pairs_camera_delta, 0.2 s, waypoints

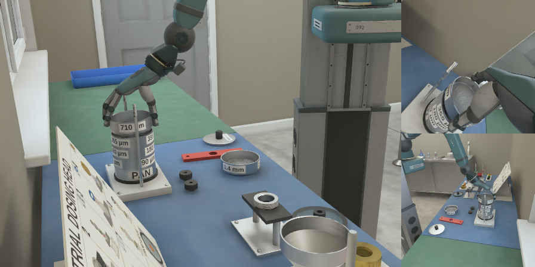R -168 -29 1090, -4 95 31, -99 1 -16, 96, tips 15 -8 123, 22 108 123, 4 105 126. Base. Camera 494, -4 -94 -33

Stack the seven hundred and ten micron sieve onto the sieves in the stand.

position x=+1 y=+12 z=+4 rotation rx=-1.6 ry=+1.1 rz=+1.6 grip=-10 thumb thumb_x=+1 thumb_y=+36 thumb_z=+2 index index_x=-1 index_y=-27 index_z=+5 middle middle_x=+2 middle_y=-21 middle_z=+1 | base forward=-1 left=+0 turn_left=+0.0
